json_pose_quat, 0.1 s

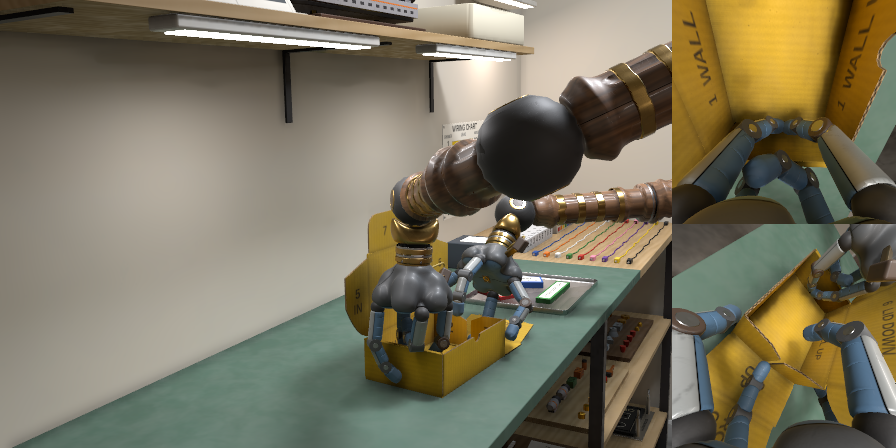R 696 -38 51, 8 77 -63, 100 -7 3, 152, tips 0 -89 177, 50 0 179, 0 83 179, -38 -6 179. L 708 179 30, 2 8 -100, -76 -65 -6, 14, tips 0 10 178, 12 0 180, 0 -23 180, 28 0 98. Base. Camera 203 1202 472, 52 -84 -17, -85 -52 -3
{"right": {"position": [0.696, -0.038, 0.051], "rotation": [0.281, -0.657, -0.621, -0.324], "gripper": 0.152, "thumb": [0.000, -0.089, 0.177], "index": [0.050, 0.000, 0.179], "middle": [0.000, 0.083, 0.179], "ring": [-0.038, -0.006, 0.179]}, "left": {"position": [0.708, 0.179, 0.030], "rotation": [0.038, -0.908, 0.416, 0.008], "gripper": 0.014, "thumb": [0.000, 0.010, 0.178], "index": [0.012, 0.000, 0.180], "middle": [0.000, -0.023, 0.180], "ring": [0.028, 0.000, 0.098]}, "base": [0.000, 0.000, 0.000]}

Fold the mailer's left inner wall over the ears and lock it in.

{"right": {"position": [0.696, -0.038, 0.047], "rotation": [0.284, -0.657, -0.619, -0.323], "thumb": [0.000, -0.090, 0.177], "ring": [-0.049, -0.010, 0.182]}, "left": {"position": [0.708, 0.180, 0.004], "rotation": [0.041, -0.908, 0.417, 0.015], "gripper": 0.021, "thumb": [0.000, 0.021, 0.180], "index": [0.018, 0.000, 0.181], "middle": [0.000, -0.020, 0.178], "ring": [0.025, 0.000, 0.110]}}
